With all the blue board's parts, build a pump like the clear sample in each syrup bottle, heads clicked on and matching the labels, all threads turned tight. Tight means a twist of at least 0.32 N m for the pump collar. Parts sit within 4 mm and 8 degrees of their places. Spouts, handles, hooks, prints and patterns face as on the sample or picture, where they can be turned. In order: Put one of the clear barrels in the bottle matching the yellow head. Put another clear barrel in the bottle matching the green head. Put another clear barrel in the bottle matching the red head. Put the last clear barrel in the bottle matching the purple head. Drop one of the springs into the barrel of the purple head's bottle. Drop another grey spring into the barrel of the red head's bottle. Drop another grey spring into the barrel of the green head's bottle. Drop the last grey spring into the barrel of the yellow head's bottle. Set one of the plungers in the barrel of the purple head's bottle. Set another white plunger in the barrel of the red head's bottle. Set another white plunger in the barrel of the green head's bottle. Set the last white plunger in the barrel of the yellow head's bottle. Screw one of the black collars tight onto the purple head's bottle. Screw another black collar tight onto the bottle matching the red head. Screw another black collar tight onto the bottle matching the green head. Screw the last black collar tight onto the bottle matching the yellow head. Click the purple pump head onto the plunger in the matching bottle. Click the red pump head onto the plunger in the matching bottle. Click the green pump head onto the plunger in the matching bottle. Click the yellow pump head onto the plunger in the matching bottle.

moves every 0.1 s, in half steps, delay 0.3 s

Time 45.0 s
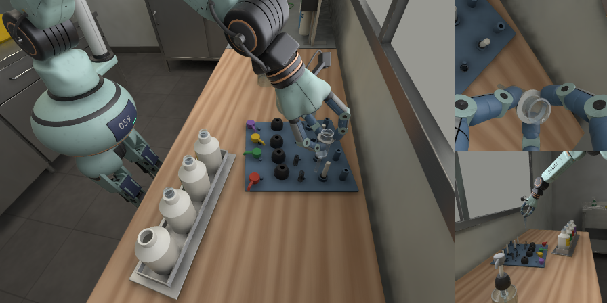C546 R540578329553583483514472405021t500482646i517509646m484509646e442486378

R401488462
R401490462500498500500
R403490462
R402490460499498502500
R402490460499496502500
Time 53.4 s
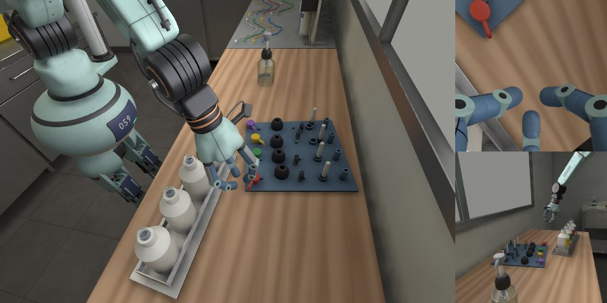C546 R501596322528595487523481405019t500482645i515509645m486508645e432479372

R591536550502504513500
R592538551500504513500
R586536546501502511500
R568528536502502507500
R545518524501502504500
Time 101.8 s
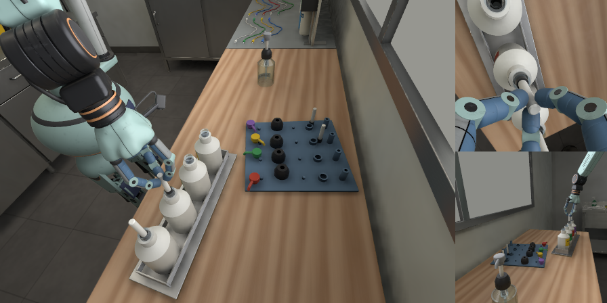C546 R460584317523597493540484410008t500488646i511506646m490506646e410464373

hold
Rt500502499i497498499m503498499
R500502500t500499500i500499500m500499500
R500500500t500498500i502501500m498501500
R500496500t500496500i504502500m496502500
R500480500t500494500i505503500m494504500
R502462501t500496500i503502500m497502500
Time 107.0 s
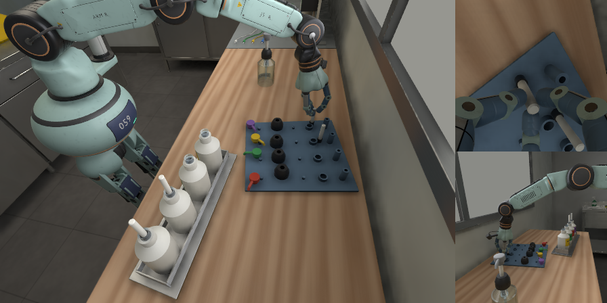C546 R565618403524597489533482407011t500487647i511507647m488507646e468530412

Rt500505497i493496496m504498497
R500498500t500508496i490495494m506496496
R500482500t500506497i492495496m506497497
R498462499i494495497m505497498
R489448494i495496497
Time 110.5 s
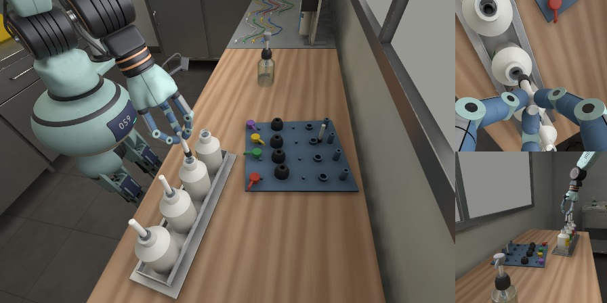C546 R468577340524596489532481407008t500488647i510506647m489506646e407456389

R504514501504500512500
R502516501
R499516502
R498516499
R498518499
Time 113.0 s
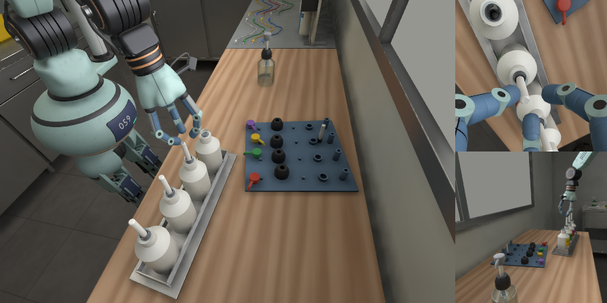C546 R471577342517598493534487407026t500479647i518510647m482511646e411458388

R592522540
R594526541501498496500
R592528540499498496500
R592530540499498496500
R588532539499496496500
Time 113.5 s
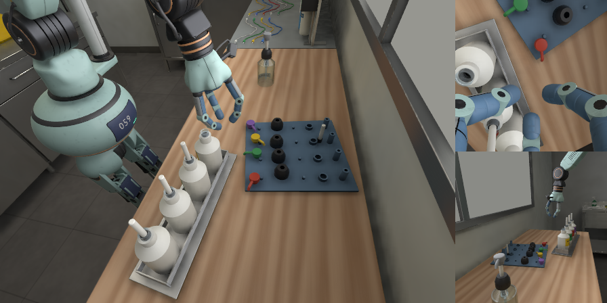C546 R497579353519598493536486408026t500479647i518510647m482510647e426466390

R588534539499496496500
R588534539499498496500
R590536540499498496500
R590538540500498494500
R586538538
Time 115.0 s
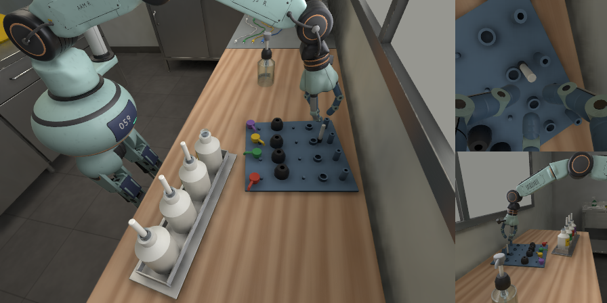C546 R563605382526596493541482410026t500479647i518510647m482510647e464517399

hold
R505516498
R510534495
R512546496
R510546497t500505500i495497500m505497500
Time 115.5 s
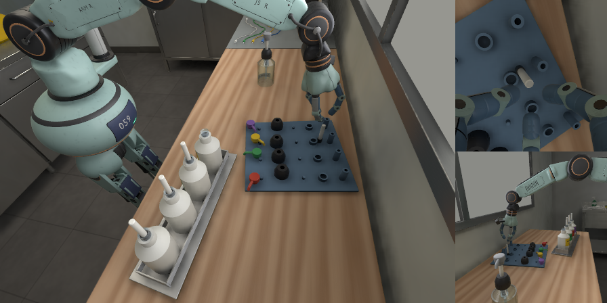C546 R563605382527596493540482410026t500479647i518510647m482510647e465518400

R505540498
R503534499t500505500i495497500m505497500
R500520500t500505500i495497500m505497500
Rt500505500i495497500m505497500
Rt500505500i495497500m505497500
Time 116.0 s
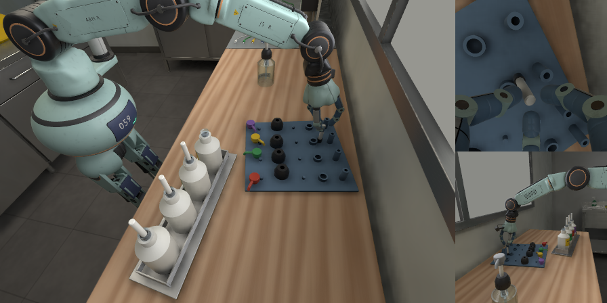C546 R566616381527596493540482410019t500483647i515509647m485509647e467530399

Rt500500499i498499499
Rt500504498i494497497m505497497
Rt500507496i490494494m509494494
Rt500509496i489494494m510494493
Rt500507497i492495495m508495495
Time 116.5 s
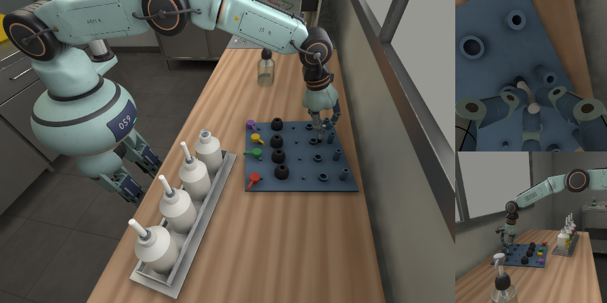C546 R566618381527596493540482410010t500487647i511506648m490506648e467532399

R500496500t500506497i493496496m507496496
R500480500
R496460499t500505498i494497497m506496497
R480448495
R458446492m505497497
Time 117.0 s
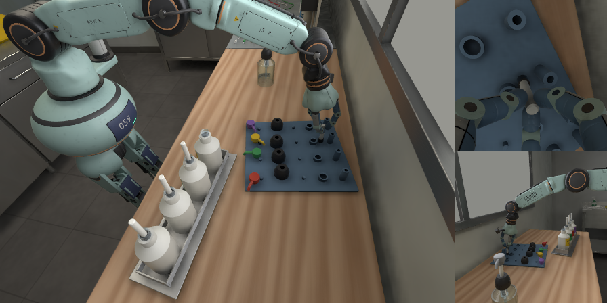C546 R566618381527596493540482410007t500488647i510505647m490505647e467531399

R431446487i495497498
R409450481501500503500i495497497
R400454478m506496497
R398460477501500504500i493496496m507496496
R398462477t500506497m507495496
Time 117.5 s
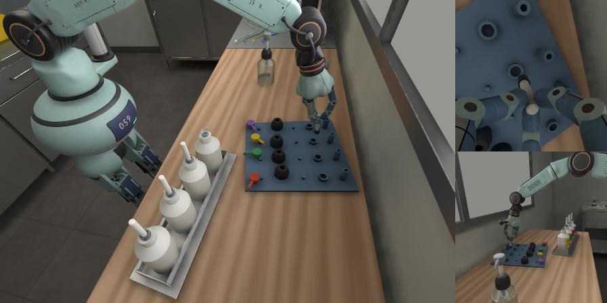C546 R557605380528596493540482410008t500488647i510506647m490506647e462509398

R395462479501500504500
R395466479
R396466477502500505500
R394466476
R394468476501500504500
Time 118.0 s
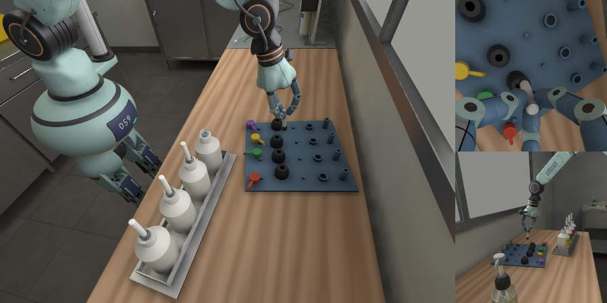C546 R529594374527596493541483410008t500488647i510506647m490506647e445481396

R396470477501500504500
R396470477501500504500
R396470477501500504500
R400472478
R423478484
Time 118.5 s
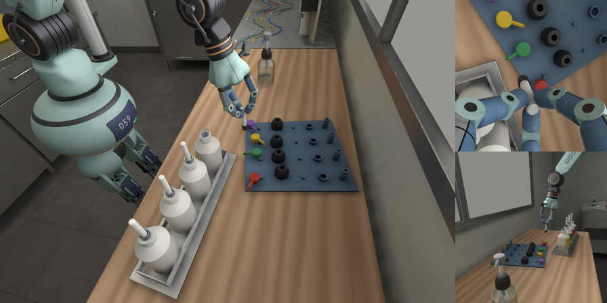C546 R501585367525597494541484410008t500488647i510506647m490506647e426465395

R449486489501500504500
R477494494
hold
R501500498
hold
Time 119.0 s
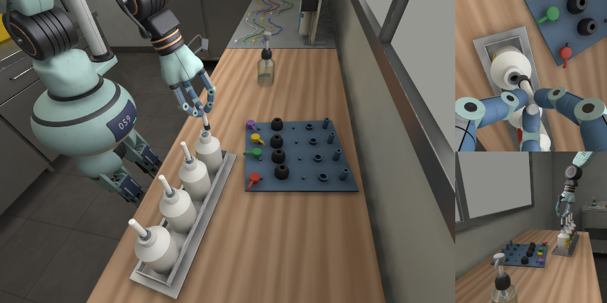C546 R477578363523597494542485410008t500488647i510506647m490506647e409455397

R500500500
R501506503501500504500
R501514504502500507500
R501518503
R502518501501500503500
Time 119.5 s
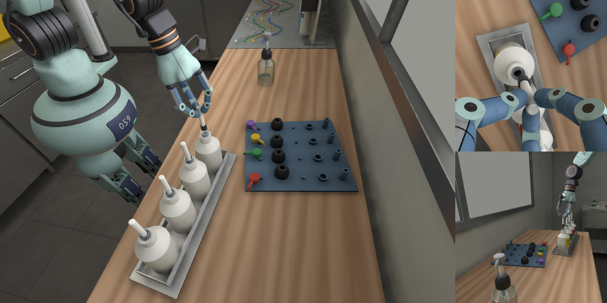C546 R477578363521598495542486410008t500488647i510506647m490506647e410456396

R500520500
R498522499i494495497
R498522499
R500520500
R500512500
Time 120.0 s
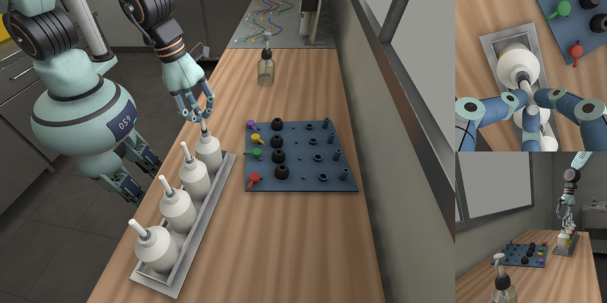C546 R477583363518598496542488410007t500488646i510506646m490506647e413457395

hold
hold
Rt500504498i495497498m505496497
R500500500t500501499i498499499m502499499
Rt500499500i501501500m499501500
R500496500t500497500i503502500m497502500
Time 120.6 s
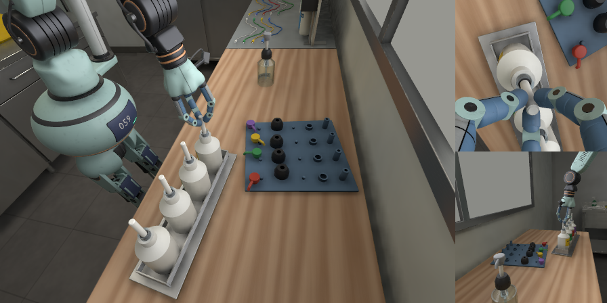C546 R477585363518598496542488410008t500488646i511506647m490506647e415458394

R500480500t500495500i505503500m496503500
R503466499t500498500i502501500m498501500
R514460496497494501500t500492500i507504500m492504500
R530464493497488503500t500481500i516509500m483509500
R553480489497484508500t500482500i516509500m483509500
R574498483497478509500i512507500
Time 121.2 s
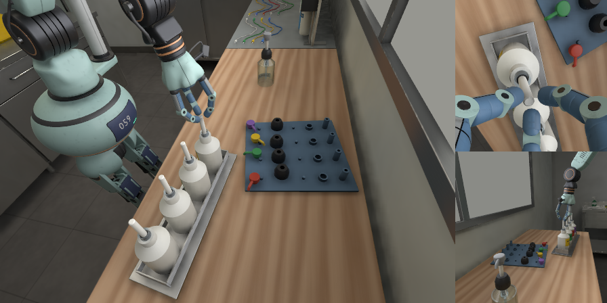C546 R477580363518598495543488410017t500483647i514508647m487508647e413457395

R585522481497474509500
R585542481497472509500
R580556483497470508500
R578564483497470508500
R574570483497472509500
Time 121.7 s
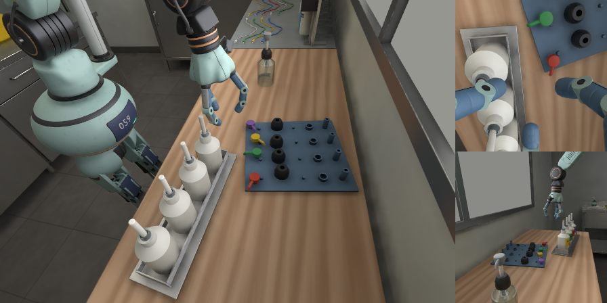C546 R494580359512599496560489421054t500465647i530517647m470517647e423463392

R568570486499472508500
R567574485499470508500
R565576484499472508500
R562576486499472508500
R557570488500474506500
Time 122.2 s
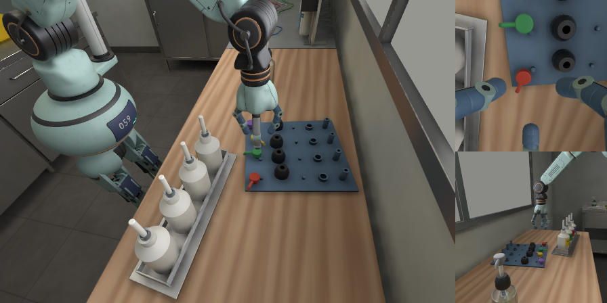C546 R514598354503600497580495441055t500465647i531517647m469517647e444484386

R543556492501480504500
R527538495499486502500
R514518496
R505506498500498500500
hold
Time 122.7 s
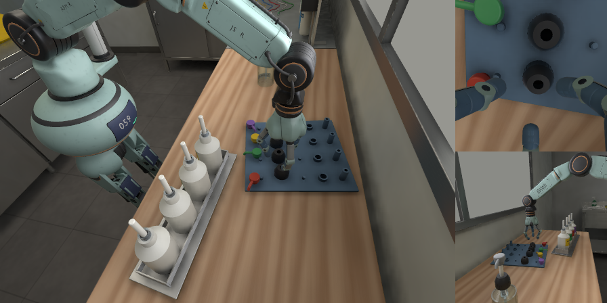C546 R528616351497600497592502460055t500464647i531517647m469517647e458512382

hold
R500516500
R501534498501500503500
R501546498503500503500
R501546498t500505500i495497500m505497500
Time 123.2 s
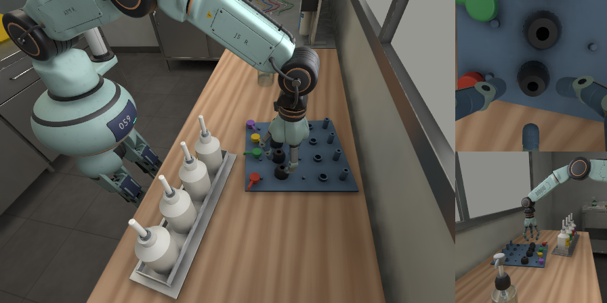C546 R530617351496600497593502462055t500464647i531517647m469517647e459516382

R500540500
R499534502t500505500m505497500
R499520502t500505500i495497500m505497500
Rt500505500i495498500m505497500
Rt500505500i495497500m505497500
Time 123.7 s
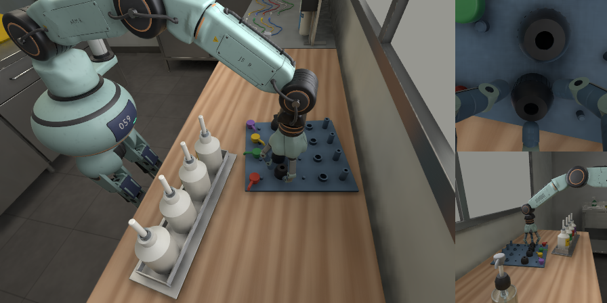C546 R530630351495600498593504462045t500469647i527515647m473515647e461527380

Rt500501500i499499500m502499500
Rt500505498i492496497m508496497
Rt500511496i485492493m515492493
Rt500515494i481489490m520489490
Rm519490491
R501496498t500513495i483490492m517491492
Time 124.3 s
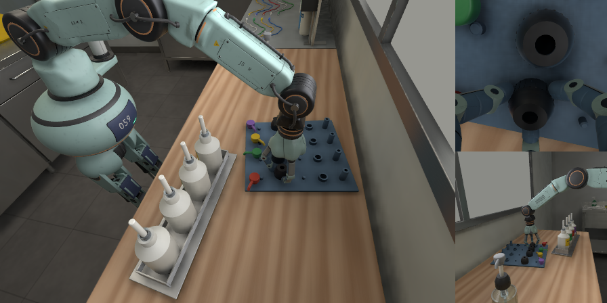C546 R530630351495600498593504462039t500473647i524513647m476513647e461527380

R499480497500498500500t500511496i485492494m516492493
R493460495500492500500t500510496i486492494m514492494
R474442483500480500500i487493494m514493494
R456432468500470500500t500509497i487493495m513493495
R444428460502464501500i488493495
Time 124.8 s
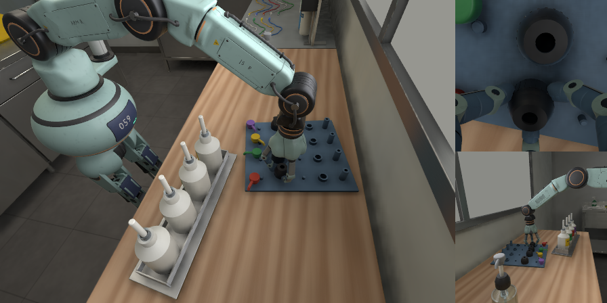C546 R529627350495600498593504464036t500474646i523513646m477513647e460523380

R439434456502462501500m512493495
R435440454502462501500
R434442452502462501500
R432444451499462502500t500508497m512494495
R431444449499462502500i489494496
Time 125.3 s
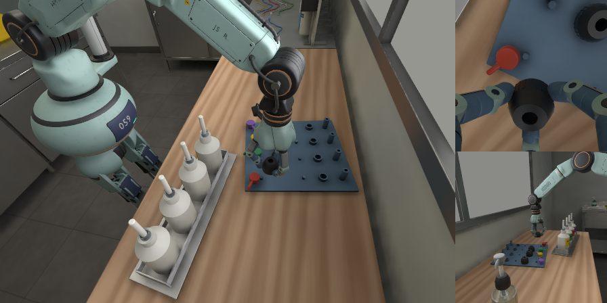C546 R518611342497600497599503490037t500474646i523513646m477513647e453504377

R430448451501462503500
R429450448499462502500
R429452448499462502500
R427452447499462502500
R428456445499462502500
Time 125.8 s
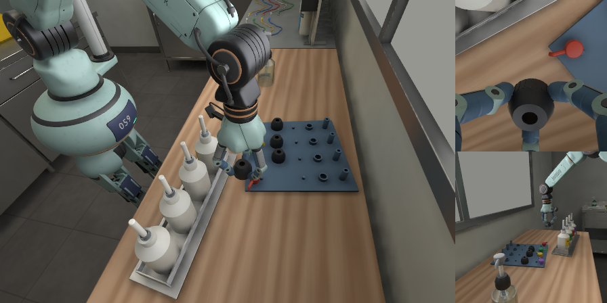C546 R499596328498600497596503526037t500474646i523513647m477513647e440487372

R426458445499462502500
R425462447501462503500
R424464444499462502500
R422470443499462502500
R424476444499462502500
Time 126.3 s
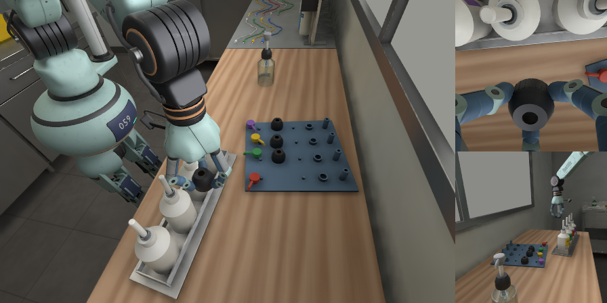C546 R479584314499600495581504558037t500474646i523513647m477513647e426476369

R437484455499470502500
R456492468499480502500
R478498484499490502500
R493500495500496500500
hold
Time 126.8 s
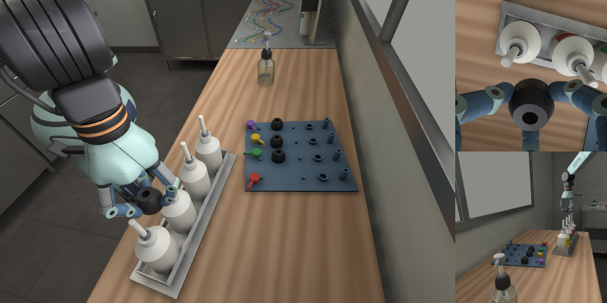C546 R459576300500600495557504582037t500474646i523513647m477513647e415471365

R502500501
R499502497t500510496i487492494m513493494
R487506489499500502500t500513495i483490492m517490492
R474512483t500514494i482490491m518490491
R476522483
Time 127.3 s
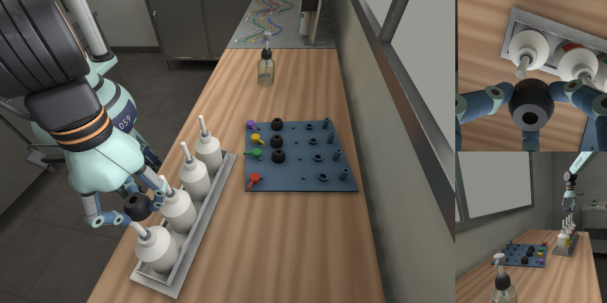C546 R456576297500600495553504584037t500474646i523513647m477513647e414471364

R486532491
R495540496498500499500
R498542499
R500534500
R500524500
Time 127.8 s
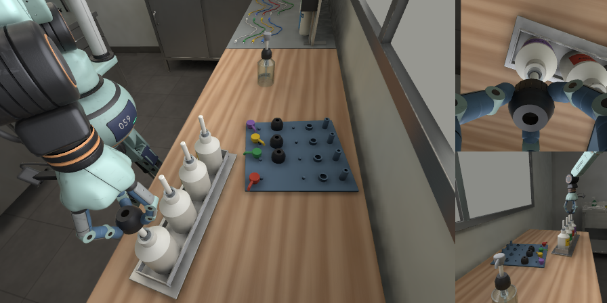C546 R452583294500600494553505584036t500474646i523513646m478513646e414474361

R500524500
R501528503
R502532501
R502532501
R502526501
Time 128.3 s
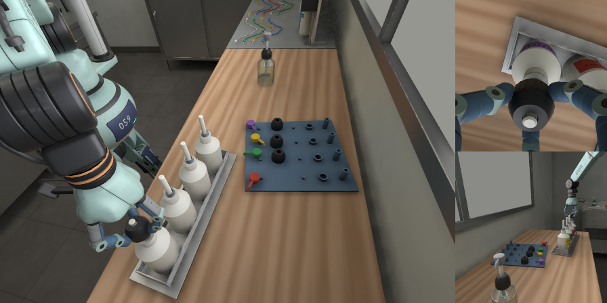C546 R452591294500600494553505584036t500474646i523513646m478513646e415477358

R499518502
R499514502
R500514500
R501512498
hold
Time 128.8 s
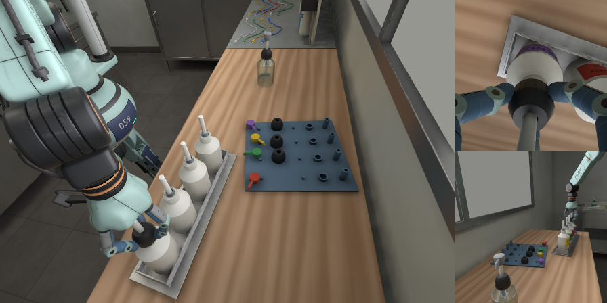C546 R452597294500600494553506584036t500474646i523513646m478513646e417480356

hold
R503502499
R503502499500504500500
R503502499501522498500
R503502499499546497500m516490493
R503502499499574496500
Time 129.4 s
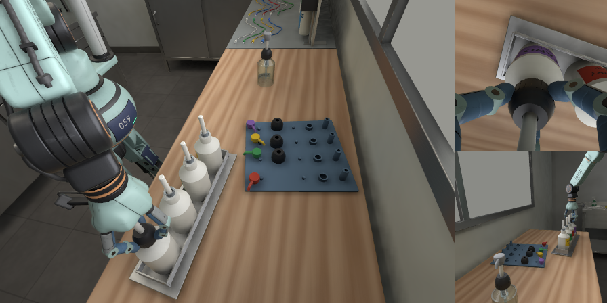C546 R452598295500600494554505584036t500474646i524513646m479513646e417480356

R503502499500594494500
R503502499500608494500i481492493m515489493
R503502499498612493500
R503502499498610493500
R503502499498610493500i481493492
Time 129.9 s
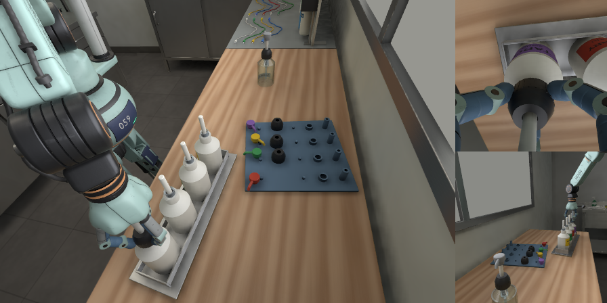C546 R452598295500600494588503547036t500474646i524512646m479513646e417481356

R503502499498610493500
R504502499499612491500
R504502499499612491500
R503502497498612493500i483491492m518490491
R503500497498612493500
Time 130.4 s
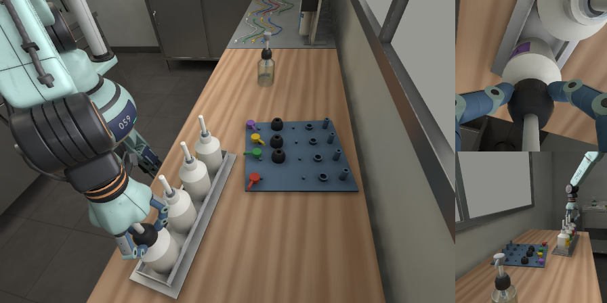C546 R451599295499600494586498449036t500474646i523512646m478512647e417481356

R503500497497610490500
R503500497497612490500
R503500497496612492500
R505500498496612492500
R505500498496612492500
